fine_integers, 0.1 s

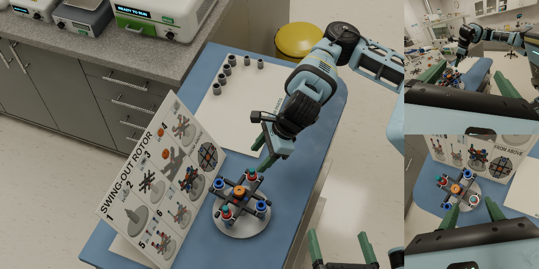R 565 -184 1102, 52 7 -85, 12 -99 0, 60. L 425 116 1226, 6 -100 -7, -93 -3 -37, 110. Base. Camera 616 591 2296, 7 -59 -81, -99 4 -11
56544,-18369,110222,-29814,-1750,-8490,5981,42530,11597,122631,10969,-15278,14835,11000,0,0,0

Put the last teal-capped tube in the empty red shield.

53537,-18742,113731,-29834,-1739,-8458,5981,42510,11576,122628,10974,-15280,14833,11000,-1,18,-1
